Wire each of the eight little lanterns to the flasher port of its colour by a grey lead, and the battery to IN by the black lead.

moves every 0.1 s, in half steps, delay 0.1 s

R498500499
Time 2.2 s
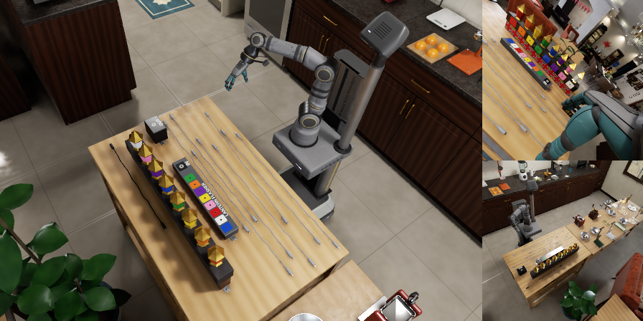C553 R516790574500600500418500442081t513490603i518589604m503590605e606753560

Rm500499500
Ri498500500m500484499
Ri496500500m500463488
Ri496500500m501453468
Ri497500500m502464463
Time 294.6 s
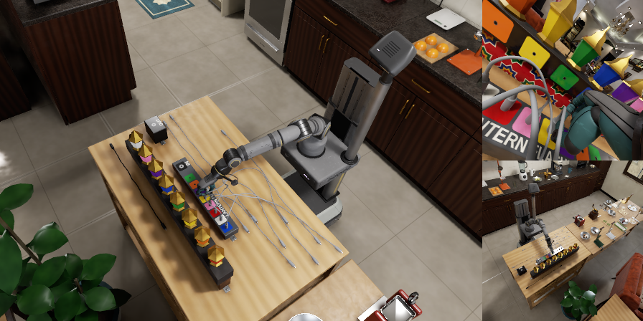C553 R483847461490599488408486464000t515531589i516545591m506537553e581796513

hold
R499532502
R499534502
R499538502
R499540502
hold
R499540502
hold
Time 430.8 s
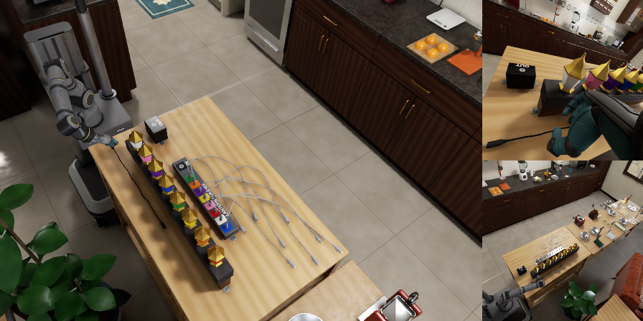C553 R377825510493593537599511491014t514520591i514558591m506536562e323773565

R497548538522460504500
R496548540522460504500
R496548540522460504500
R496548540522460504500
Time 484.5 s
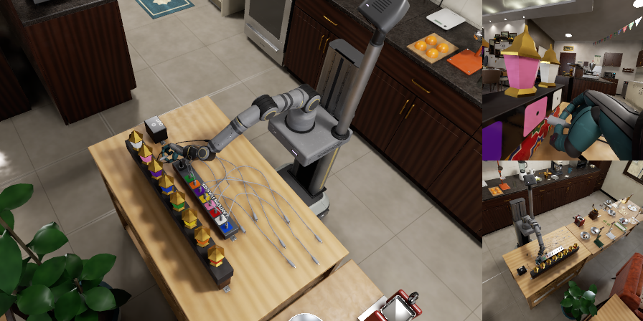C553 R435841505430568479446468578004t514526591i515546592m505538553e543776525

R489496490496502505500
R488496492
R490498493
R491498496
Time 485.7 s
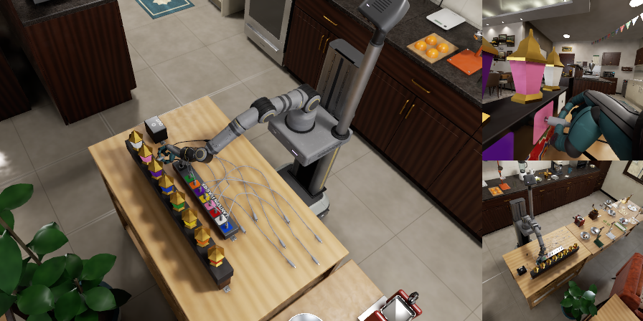C553 R432840503428566478447468579003t514526590i518546593m505538553e541780525

R499500497
Ri502489494
hold
Rt502511495i502489493
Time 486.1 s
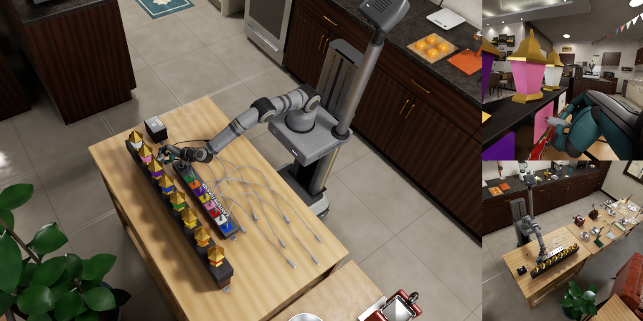C553 R432840503428566478447468579003t514526590i516546593m505538553e541780525

R499498497499502502500t503519490i503482486m500499501
R500500496498506504500t505527482i505476477
R500500496498508504500t505528481i505475476
Rt506528480i507474475m500500499
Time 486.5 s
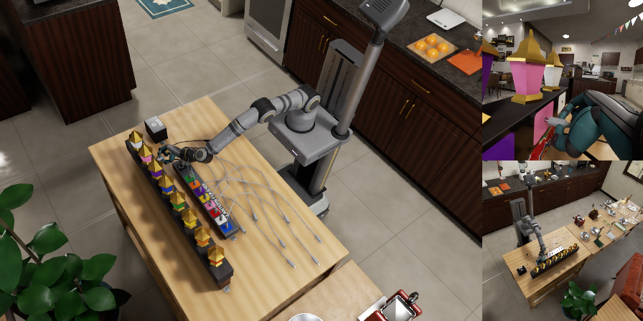C553 R432840502427565479448468579003t513527590i516546593m505537554e541780525

R496500498499506502500i507474475
R493500496499508502500m500501499
R491500496498510504500
R489500495498510504500
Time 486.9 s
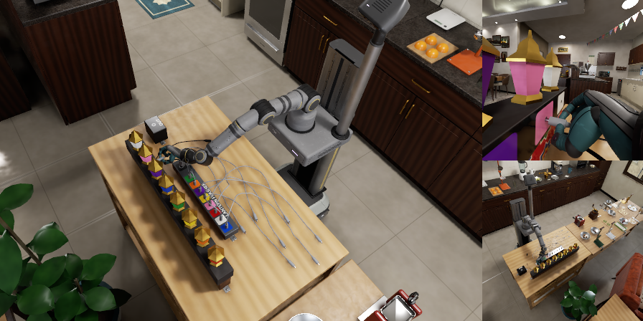C553 R432840502425564481452468582002t513527590i515547593m505537553e541782524

R488500492
R486500493498504499500
R485498490
R485498490
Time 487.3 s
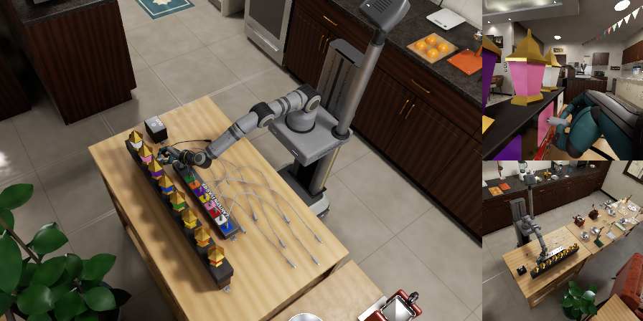C553 R432840502424563484456468584002t512528590i515547593m505538553e540786524

hold
hold
hold
hold
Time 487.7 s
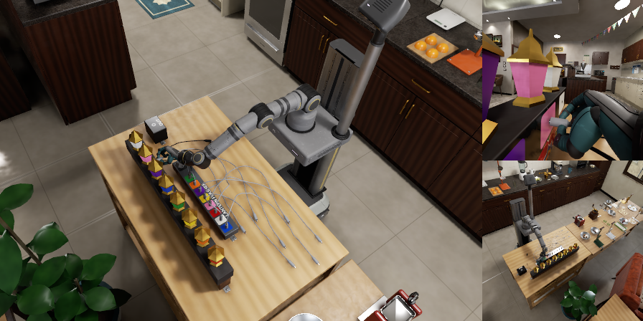C553 R430840501424563484456469584002t510528590i515547593m505538553e540788524

hold
hold
R496500498
R500500500t507521486i506478482
Rt502508496i502491495
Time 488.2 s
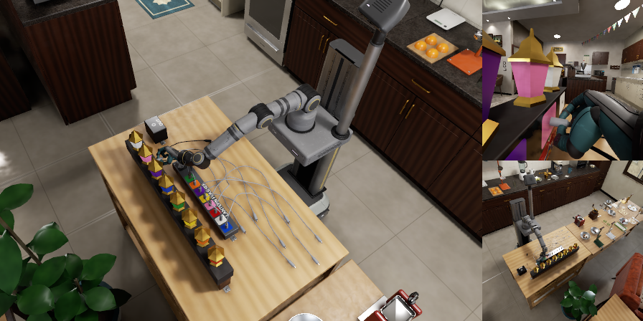C553 R430840501424563484456469584002t510528590i515547593m505538553e540788524

Rt500499500i500501500
hold
R498500499t499498500i499502500
Rt500497500i499502500
Rt501494500i499506499m500500501
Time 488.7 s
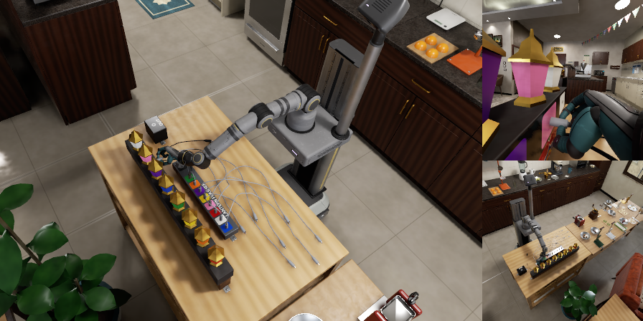C553 R430840501424563484456469584005t510526590i515549593m505538553e540787524

Rt502491500i499512498m500499505
Rt503495500i499509498
Rt503499500i500504499m500500505
R502498501m500501504
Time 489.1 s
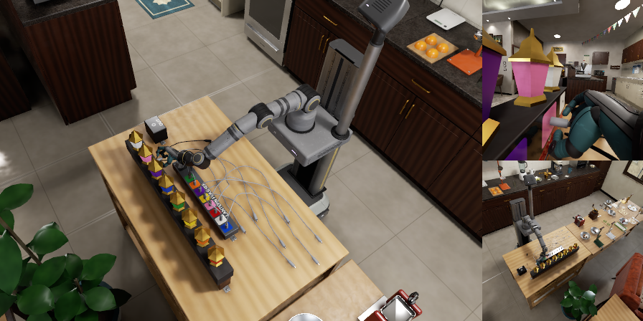C553 R430840501424563484456469584017t512519590i514559591m505537557e540788524

R508490502i500499500m500501504
R518480504t501501500m500500503
R533466510m500499505
R548452517m500499502
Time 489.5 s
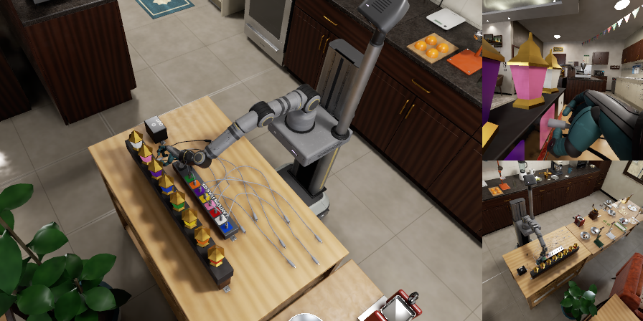C553 R432838501424563484456469584015t514520590i514558591m505538561e540785524

R559442529e545396495
R565436541e552392503
R562440546
R557446543
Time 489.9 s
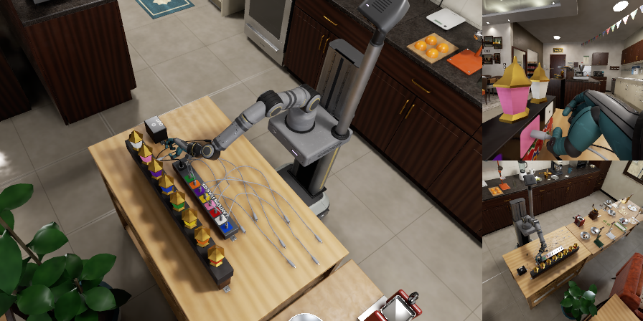C553 R442829506424563484456469584014t514521590i514558591m505537563e547769523

R542460532
R530472521
R516484512
hold
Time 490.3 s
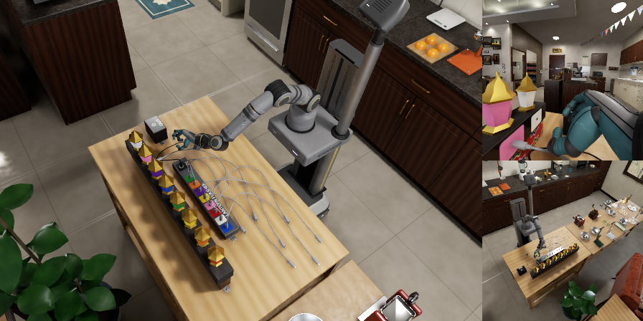C553 R449822511424563484456469584014t514521590i514558591m505537563e554757526

hold
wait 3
B500501500
B501510500
B502525501
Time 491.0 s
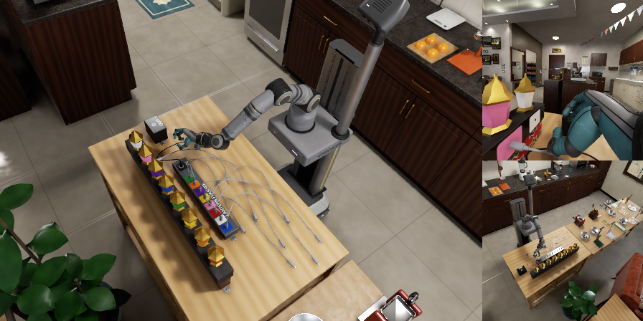C553 R450822512424563484456469584014t514521590i514558591m505537563e554756527

B503538502
B502541502
B502532501
B501516500
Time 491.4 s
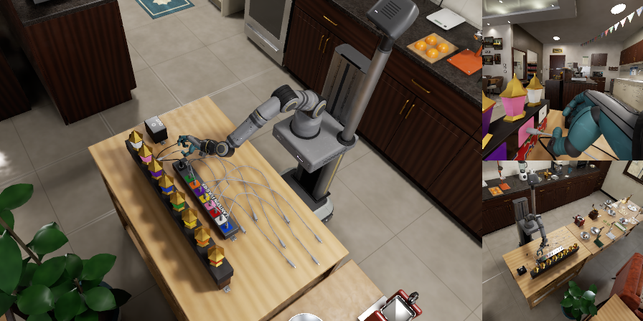C553 R455822502424563484456469584014t514521590i514558591m505537563e561756516

hold
hold
hold
hold
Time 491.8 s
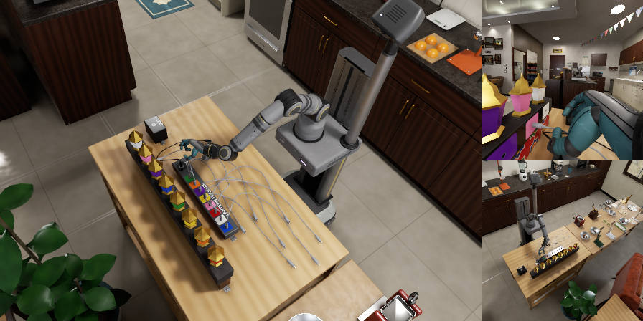C553 R458822498424563484456469584014t514521590i514558591m505537563e563756512

hold
hold
R502500501
R514500494501496498500
R534502486499490497500
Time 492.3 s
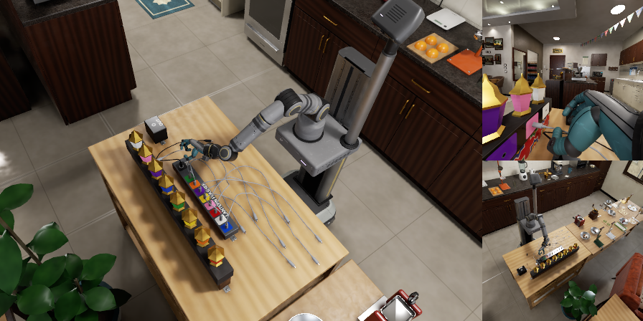C553 R458822497424563484456469584014t514521590i514558591m505537563e563756512

R561504472500480496500
R584506461499472493500
R604506453500466491500
R615508448499464488500
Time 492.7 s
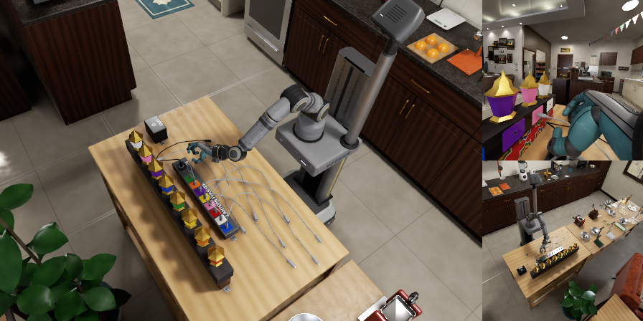C553 R469823492428565475446470578014t514521590i514558591m505537563e568751513

R619510445499462488500
R620510443499460488500
R619510445501460489500
R619510445501460489500
